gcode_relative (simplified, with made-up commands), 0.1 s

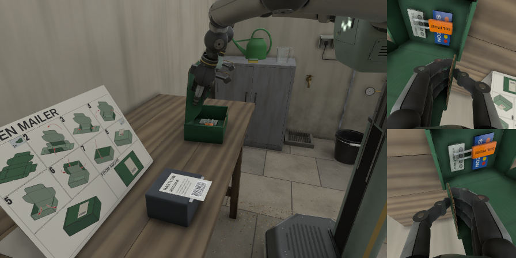R 631 -94 171, 32 15 -93, 6 98 18, 0, tips 0 -9 144, 23 6 146, 0 6 147, -23 7 146. L 628 113 171, 32 -14 -94, -6 98 -17, 0, tips 0 10 145, 23 -5 145, 0 -5 147, -23 -5 147. Base. Camera 441 958 460, 21 -88 -43, -97 -22 -1

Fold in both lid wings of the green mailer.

G4 P0
